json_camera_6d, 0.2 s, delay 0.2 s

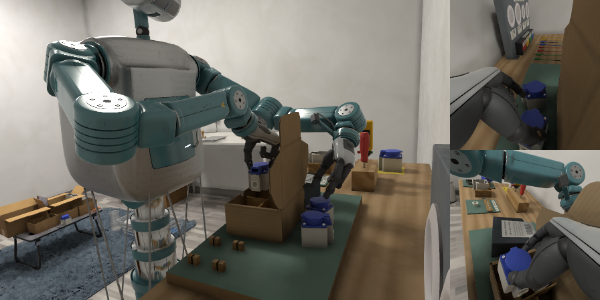R 97 37 812, -3 82 57, 97 -11 22, 26, tips 15 18 124, 15 72 125, 6 45 62. L 233 92 735, -51 85 11, -7 -17 98, 44, tips 15 -6 124, 16 -87 126, 6 -43 74. Base. Camera 1139, -8 -98 -18
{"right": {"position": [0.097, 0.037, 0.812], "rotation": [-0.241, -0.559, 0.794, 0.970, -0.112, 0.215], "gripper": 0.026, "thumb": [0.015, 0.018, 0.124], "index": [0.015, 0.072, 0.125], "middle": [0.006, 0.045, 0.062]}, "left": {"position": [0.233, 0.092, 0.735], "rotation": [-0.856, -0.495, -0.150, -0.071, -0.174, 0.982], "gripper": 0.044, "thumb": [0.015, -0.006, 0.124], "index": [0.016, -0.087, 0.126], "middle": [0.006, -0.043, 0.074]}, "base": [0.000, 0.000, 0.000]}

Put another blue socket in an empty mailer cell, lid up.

{"right": {"position": [0.102, 0.092, 0.821], "rotation": [-0.238, -0.559, 0.794, 0.971, -0.112, 0.212], "gripper": 0.010, "thumb": [0.017, 0.038, 0.120], "index": [0.018, 0.052, 0.120], "middle": [0.006, 0.045, 0.062]}, "left": {"position": [0.233, 0.092, 0.735], "rotation": [-0.856, -0.495, -0.150, -0.071, -0.174, 0.982], "gripper": 0.044, "thumb": [0.015, -0.006, 0.124], "index": [0.016, -0.087, 0.126], "middle": [0.006, -0.043, 0.074]}, "base": [0.000, 0.000, 0.000]}
